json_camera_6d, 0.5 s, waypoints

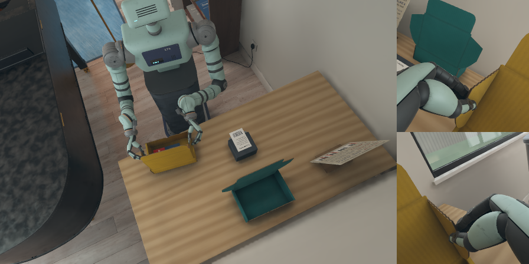R -275 119 1161, 77 63 6, -60 76 -25, 0, tips 14 31 104, 17 44 105, 6 44 105. L -34 52 1161, -33 94 5, -91 -34 25, 0, tips 14 -33 105, 18 -46 106, 6 -46 104. Base. Camera 1250, -11 -39 -92
{"right": {"position": [-0.275, 0.119, 1.161], "rotation": [0.201, -0.161, -0.966, -0.601, 0.759, -0.251], "gripper": 0.000, "thumb": [0.014, 0.031, 0.104], "index": [0.017, 0.044, 0.105], "middle": [0.006, 0.044, 0.105]}, "left": {"position": [-0.034, 0.052, 1.161], "rotation": [-0.252, -0.036, -0.967, -0.908, -0.336, 0.249], "gripper": 0.000, "thumb": [0.014, -0.033, 0.105], "index": [0.018, -0.046, 0.106], "middle": [0.006, -0.046, 0.104]}, "base": [0.000, 0.000, 0.000]}

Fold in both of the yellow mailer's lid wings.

{"right": {"position": [-0.244, 0.105, 1.164], "rotation": [0.199, -0.158, -0.967, -0.604, 0.758, -0.248], "gripper": 0.014, "thumb": [0.012, 0.024, 0.104], "index": [0.018, 0.055, 0.105], "middle": [0.007, 0.056, 0.106]}, "left": {"position": [-0.068, 0.057, 1.164], "rotation": [-0.252, -0.036, -0.967, -0.909, -0.335, 0.249], "gripper": 0.014, "thumb": [0.012, -0.024, 0.104], "index": [0.017, -0.056, 0.106], "middle": [0.007, -0.056, 0.105]}, "base": [0.000, 0.000, 0.000]}
